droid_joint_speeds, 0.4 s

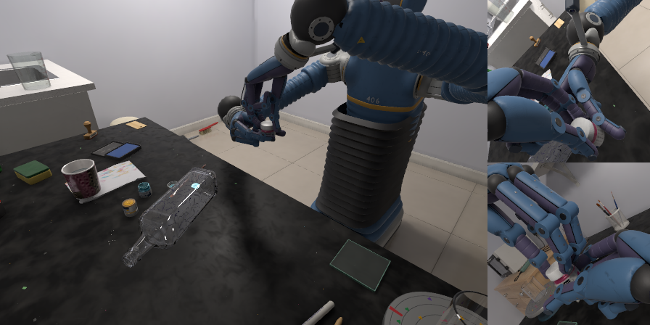R joints 78 24 -47 88 93 -31 56, 897 83 204, -17 98 -5, 98 17 7, 10, tips 16 29 145, 15 70 142, 6 37 73, -9 36 58. L joints 121 26 -86 64 123 -78 -45, 917 77 236, -1 0 -100, -9 100 0, 31, tips 15 -20 145, 24 -66 142, 7 -65 142, -9 -32 64. Torso joints 135. Camera 1340 444 459, -59 -63 -50, -72 69 -1

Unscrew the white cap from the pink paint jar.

[0.00, 0.00, 0.00, 0.00, 0.00, 0.00, 0.00, 1.00, 0.000, 0.000, 0.000, 0.000, 0.000, 0.000, 0.000, 0.000, 0.000, 0.000, 0.000, 0.000, 0.19, 0.15, -0.28, 0.38, -0.36, 0.53, 1.12, 0.87, 0.000, 0.000, 0.000, 0.000, 0.000, 0.000, 0.000, 0.000, 0.000, 0.000, -0.003, -0.009, 0.000]
